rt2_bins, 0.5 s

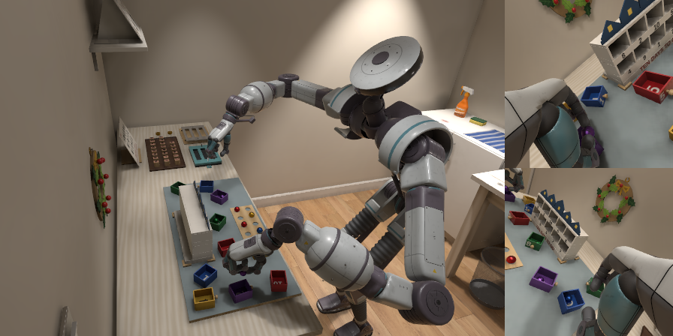R 660 -330 153, 12 7 -99, 85 50 14, 18, tips 24 32 133, 25 85 135, 9 55 92. L 722 284 71, 2 -1 -100, -97 25 -2, 7, tips 24 -38 133, 27 -74 135, 9 -56 79. Base. Camera 972 1013 909, -29 -81 -51, -95 31 5

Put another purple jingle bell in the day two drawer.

0 128 128 128 128 128 128 217 128 128 128 128 128 128 128 128 128 137 146 119 128 128 128 255 128 128 128 128 128 128 128 128 128 128 128 128
